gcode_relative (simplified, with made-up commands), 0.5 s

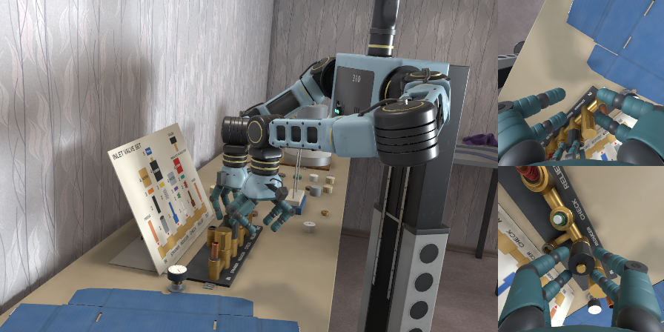R 404 -15 914, 0 0 -100, -53 85 0, 33, tips 21 -24 130, 19 25 131, -19 21 130, -19 -22 130. L 391 180 951, 0 0 -100, 99 17 0, 36, tips 19 26 111, 19 -26 111, -19 -26 110, -19 26 110. Base. Camera 695 1096 1348, -27 -93 -25, -96 27 7

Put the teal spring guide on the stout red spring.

T1 G91 G1 X-0.3 Y0.0 Z18.9 A0.0 B0.0 C0.0 S38.4
T1 M100 (thumb) -1.2 1.4 1.0
T1 M100 (index) 0.0 -2.0 0.0
T1 M100 (middle) 0.0 0.6 1.0
T1 M100 (ring) 0.0 0.7 0.0
T2 G91 G1 X0.1 Y-0.3 Z0.0 A0.0 B0.0 C0.0 S36.1
